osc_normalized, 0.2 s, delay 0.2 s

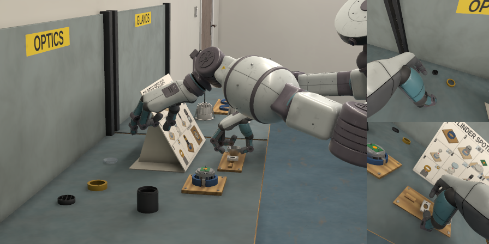R 602 -10 37, 0 0 -100, 98 21 0, 30, tips 24 23 134, 24 93 136, 8 54 93. L 721 455 224, 40 -37 -84, -69 -73 -1, 51, tips 22 -10 153, 21 -106 155, 9 -55 92. Base. Camera 149 1928 600, 30 -93 -22, -95 -31 1

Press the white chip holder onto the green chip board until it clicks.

[0.001, -0.002, -0.021, 0.000, 0.000, 0.000, 0.62, 0.000, 0.000, 0.000, 0.000, 0.000, 0.000, 0.000, 0.000, 0.000, 0.000, 0.000, 0.000, 0.000, 0.000, 0.000, 0.15, 0.000, 0.000, 0.000, 0.000, 0.000, 0.000, 0.000, 0.000, 0.000, 0.000, 0.000, 0.000]
